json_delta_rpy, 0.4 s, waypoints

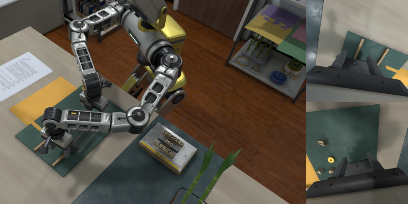R 372 166 82, -3 -1 -100, -54 84 1, 60. L 567 284 88, 2 3 -100, 54 -84 -1, 60. Base. Camera 612 866 1075, -39 -50 -77, -86 49 13

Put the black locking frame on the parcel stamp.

{"right": {"position": {"x": -11.5, "y": -37.4, "z": 9.0}, "rotation": {"roll": 0.6, "pitch": -1.8, "yaw": 16.6}}, "left": {"position": {"x": -65.2, "y": -0.1, "z": 3.9}, "rotation": {"roll": -1.9, "pitch": 1.1, "yaw": 16.5}}}
